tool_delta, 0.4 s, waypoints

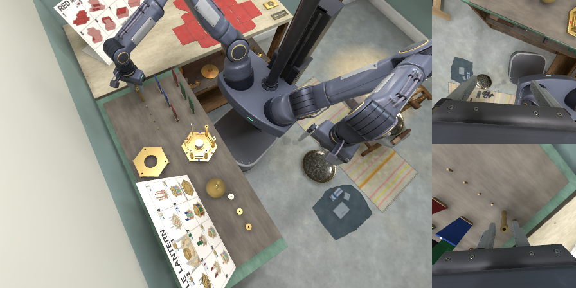R -321 793 543, 0 100 0, -97 0 25, 34. L 362 603 197, 0 100 0, -71 0 71, 110. Base. Camera 908, 5 94 33, 100 -5 0

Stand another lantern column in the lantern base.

R500500513500500500466 L500500500 B500500500
